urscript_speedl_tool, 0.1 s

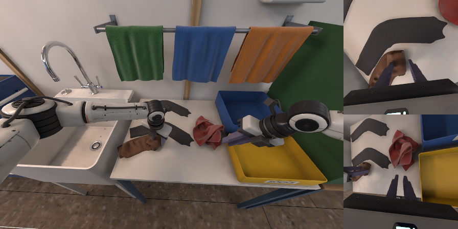R 241 429 264, -30 91 29, 89 38 -24, 18. L -74 536 339, -6 99 15, 88 12 -47, 54. Base. Head 0 45. Camera 1360, 0 71 71, 100 0 0

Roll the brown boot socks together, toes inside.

speedl(in_tool([0.000, 0.000, 0.000, 0.00, 0.00, 0.00]), a=5) # right
rq_move(220) # right
speedl(in_tool([0.002, -0.002, 0.040, 0.00, 0.00, 0.00]), a=5) # left
rq_move(147) # left
set_base([0.000, 0.000, 0.00])
set_head([0.00, 0.00])
